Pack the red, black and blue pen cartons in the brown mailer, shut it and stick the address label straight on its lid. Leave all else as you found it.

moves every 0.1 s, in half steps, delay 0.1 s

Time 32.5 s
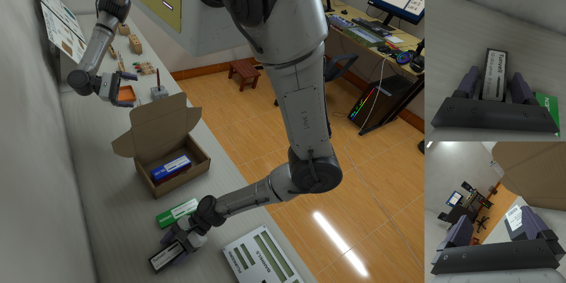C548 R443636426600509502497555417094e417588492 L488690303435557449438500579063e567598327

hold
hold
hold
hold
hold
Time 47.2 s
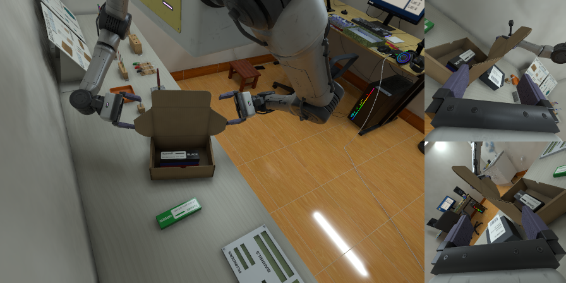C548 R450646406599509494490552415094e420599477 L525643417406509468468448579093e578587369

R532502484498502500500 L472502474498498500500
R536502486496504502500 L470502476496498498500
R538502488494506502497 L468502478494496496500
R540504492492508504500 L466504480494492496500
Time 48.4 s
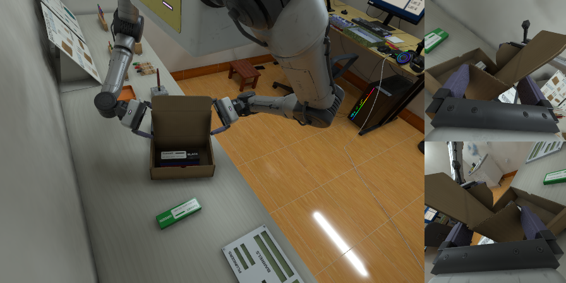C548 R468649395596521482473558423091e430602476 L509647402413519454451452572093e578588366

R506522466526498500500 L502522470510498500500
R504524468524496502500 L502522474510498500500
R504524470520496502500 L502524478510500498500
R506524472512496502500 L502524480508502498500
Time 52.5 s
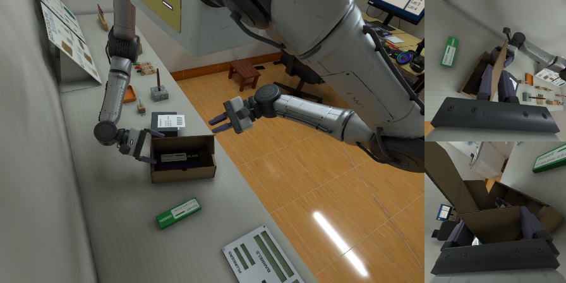C548 R471663382597526494478568430085e431609455 L505622373417555487458457580010e595569322

L396510515496522484500e458568532
L398516519498522482500e444580528
L410516518498520484500
L424514516498518486500
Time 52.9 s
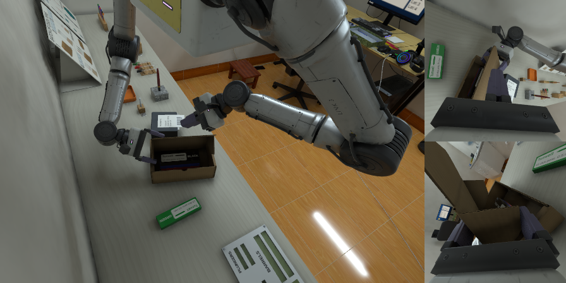C548 R471663382597525494478568430085e431609455 L484625376423564497466463586000e584584328

L446510512498514490500
L464506508498510492500
L486504504
hold
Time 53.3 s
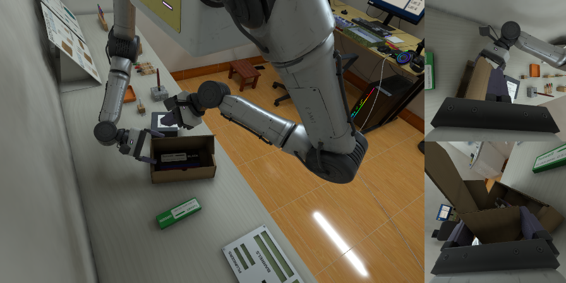C548 R471663382597525494478568430085e431609455 L475626378427568502470466589000e576592329

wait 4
L502500500
hold
hold
hold
L502506494
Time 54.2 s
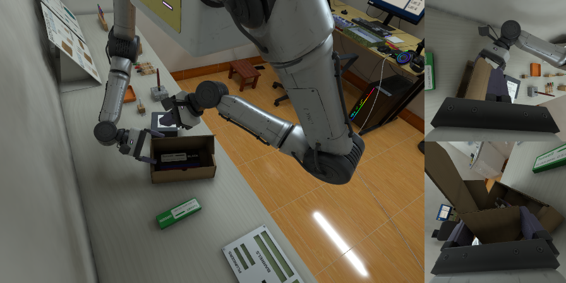C548 R471663382597525494478568430085e431609455 L476626378427568502470466589000e576592329

L504512486
L508518476
L510522470
L508524470500504500500
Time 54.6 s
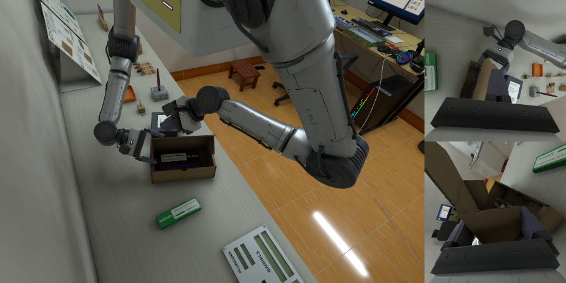C548 R471663382597525494478568430085e431609455 L477630372427568502470466589000e577590325

L506526472500508500500
L504526474500510500500
L504528476500512500500
L504532478500514500500
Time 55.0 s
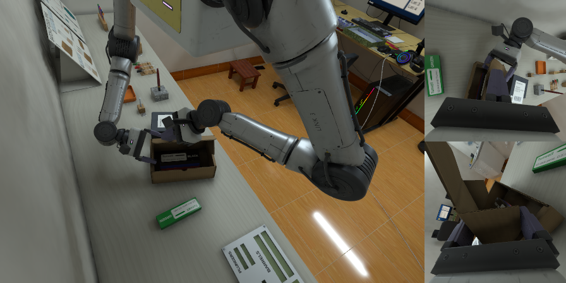C548 R471664382597525494478568430084e431609455 L478635368427568507477465591000e576588316

R500506504504500500503 L502538482500514500500
R498506506504500500503 L502542486498516500500
L500546492498516500500
L498546500498518500500
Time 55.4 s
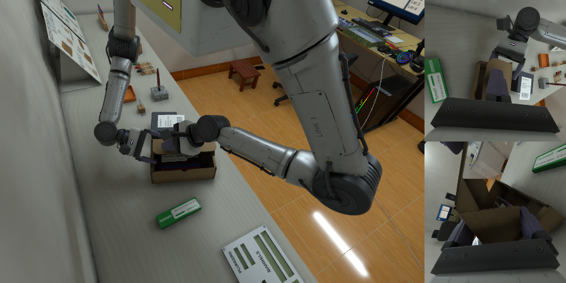C548 R471664382597525494478568430086e431609455 L479643365428568515487465593000e573588309

R498506504 L498544506500518498500
L496538512500516498500
R498506504504500502504 L496536516498516500500
L496532520498516500500
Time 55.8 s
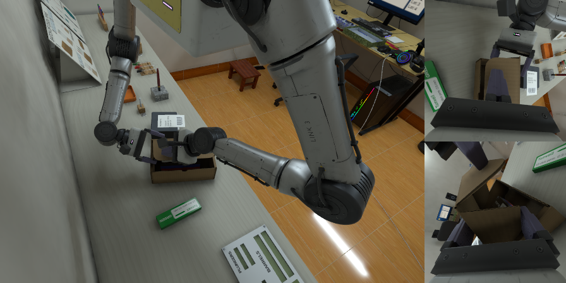C548 R471664382596526494478568431086e431609455 L478651368431568525500465594000e568590306

R498504502502500500508 L496528522500516500500
R500502494494496502500 L496524520500514500500
R502498484486494506500 L496520518498512500500
R504496470480492508500 L498514510
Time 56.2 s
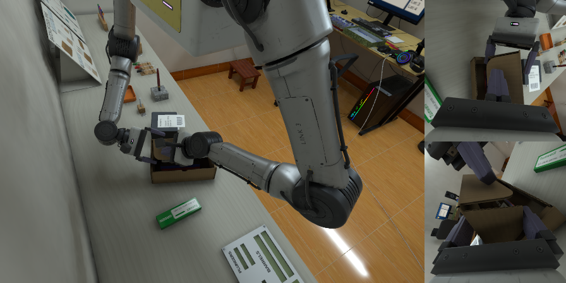C548 R471663382596527495478565427093e431609454 L477655371433568530508466594000e563592305

R504492468476494508500
R500492482480502510500
R494492496486512512500
R490496502492520514500 L500504506
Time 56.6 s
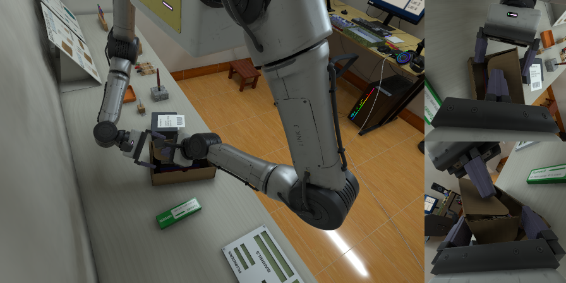C548 R471662377594534490473552419094e431609455 L477656371433568531509466594000e563593305

R488498502496524514500
R488500502500526514500 L500506502
R490504500502526514500 L500512502
R492510496504526514500 L502524496
